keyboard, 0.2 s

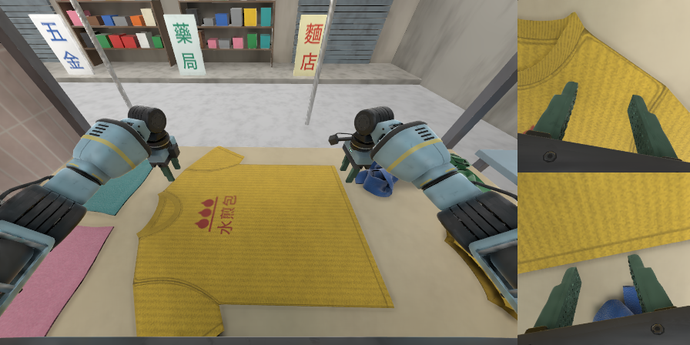R 317 449 444, 0 100 0, 1 0 100, 50. L -310 452 454, 1 100 -1, 1 1 100, 53. Base. Head 0 45. Camera 1321, 0 71 71, 100 0 0

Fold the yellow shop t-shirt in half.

R> f16 w3 z9 L> a1 f15 w3 z5
